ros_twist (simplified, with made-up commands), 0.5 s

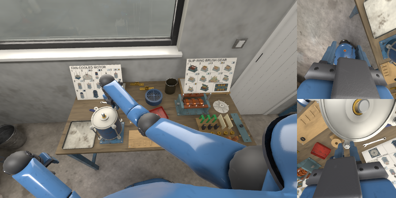R 605 85 258, -1 0 -100, 51 86 -1, 21. L 333 442 224, 13 12 -98, 67 -75 0, 58. Base. Head -13 53. Camera 103 -16 953, 59 -13 -80, -22 -98 0

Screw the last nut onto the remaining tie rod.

right_twist: {linear: {x: 0.001, y: 0.001, z: 0.001}, angular: {x: 0.01, y: 0.00, z: 0.28}}
right_gripper: {position: 0.000}
left_twist: {linear: {x: 0.000, y: 0.000, z: 0.000}, angular: {x: 0.00, y: 0.00, z: 0.00}}
left_gripper: {position: 0.058}
cmd_vel: {linear: {x: 0.000, y: 0.000}, angular: {z: 0.000}}
head: {pan: 0.00, tilt: 0.00}
